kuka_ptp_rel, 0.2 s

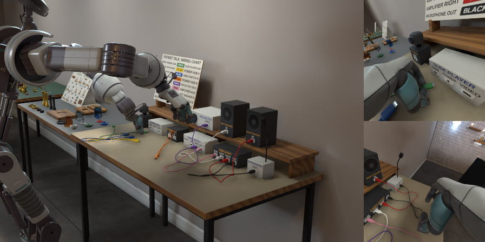R joints 128 77 -126 122 -129 94 -36, 579 -513 1037, 25 0 -97, -1 -100 0, 20, tips 24 30 133, 25 86 135, 9 54 93. L joints 99 28 -123 94 -141 77 -19, 754 148 799, 33 -15 -93, -42 -91 0, 3, tips 25 -40 133, 28 -71 136, 9 -54 87. Torso joints 523. Base. Camera -582 -2102 1571, 57 78 -26, 81 -59 0

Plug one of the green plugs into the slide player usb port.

R: GRIP(20.1)
L: GRIP(0.0)
L: SET_thumb({thumb_x -0.1, thumb_y 2.4, thumb_z 1.5})
L: SET_index({index_x -0.6, index_y -2.1, index_z 2.0})
L: SET_middle({middle_x 0.0, middle_y -0.3, middle_z -2.4})
